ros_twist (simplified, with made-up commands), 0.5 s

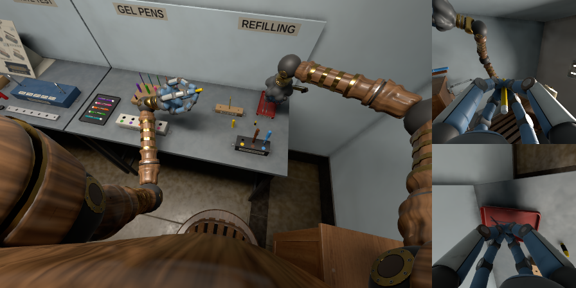R 810 -140 80, 35 -4 -94, -59 77 -25, 1, tips 0 -8 179, 11 1 180, 0 12 180, -10 1 179. L 559 203 292, -3 -86 50, 68 36 65, 7, tips 0 13 178, 13 0 179, 0 -14 178, -13 0 179. Camera 100 14 772, 47 10 -88, 22 -98 0

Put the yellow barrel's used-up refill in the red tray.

right_twist: {linear: {x: -0.040, y: 0.003, z: -0.077}, angular: {x: 0.00, y: 0.00, z: 0.00}}
right_gripper: {position: 0.000}
right_thumb: {thumb_x: 0.000, thumb_y: -0.008, thumb_z: 0.004}
right_index: {index_x: 0.013, index_y: 0.001, index_z: 0.007}
right_middle: {middle_x: 0.000, middle_y: 0.015, middle_z: 0.009}
right_ring: {ring_x: -0.011, ring_y: 0.000, ring_z: 0.007}
left_twist: {linear: {x: 0.000, y: 0.000, z: 0.000}, angular: {x: 0.00, y: 0.00, z: 0.00}}
left_gripper: {position: 0.000}
left_thumb: {thumb_x: 0.000, thumb_y: 0.000, thumb_z: 0.000}
left_index: {index_x: 0.000, index_y: 0.000, index_z: 0.000}
left_middle: {middle_x: 0.000, middle_y: 0.000, middle_z: 0.000}
left_ring: {ring_x: 0.000, ring_y: 0.000, ring_z: 0.000}
